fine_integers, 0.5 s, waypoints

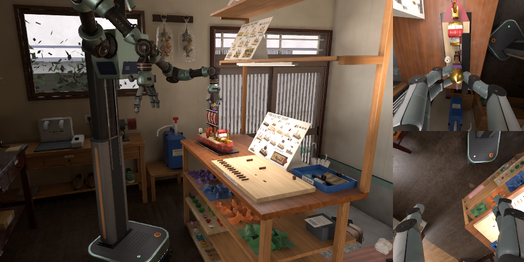R 410 -361 423, 0 0 -100, 0 100 0, 126, tips 0 -75 146, 12 74 147, -12 74 147. L 430 499 314, 0 1 -100, -74 -67 -1, 15, tips 0 15 145, 12 -18 146, -12 -16 146. Base. Camera 1013 -1340 593, -35 91 -24, 93 36 -1
41045,-36055,42305,9,-31396,-9,12610,0,-7491,14557,1151,7365,14673,-1151,7365,14673,43023,49866,31399,-28633,12669,15,1489,0,1496,14507,1151,-1774,14588,-1152,-1632,14560,0,0,0

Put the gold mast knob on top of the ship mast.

41061,-36020,42315,9,-31393,-17,12610,0,-7487,14560,1152,7360,14675,-1151,7360,14675,42975,50305,31286,-16890,26421,-11,56,0,444,14089,1151,-958,14342,-1152,-714,14228,-2,0,3
